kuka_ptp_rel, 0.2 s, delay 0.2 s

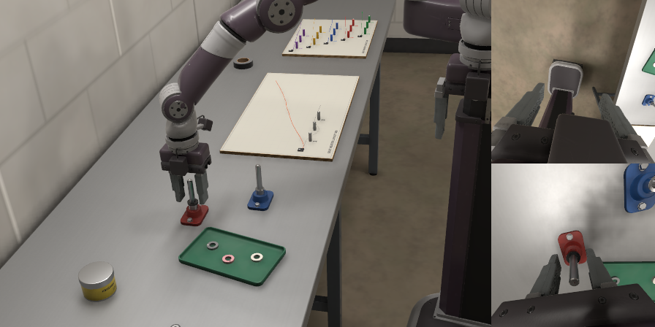R joints 54 97 9 30 1 45 -60, 363 -607 56, 0 2 -100, -9 100 2, 44. L joints -33 38 9 99 0 33 33, 412 -38 317, 0 0 -100, 0 -100 0, 94. Torso joints 940. Camera 1392 37 840, -77 -38 -51, -40 91 -8

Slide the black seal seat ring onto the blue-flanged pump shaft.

R: PTP_REL {A1 -0.01, A2 0.97, A3 -0.72, A4 -0.69, A5 0.00, A6 0.45, A7 0.02}
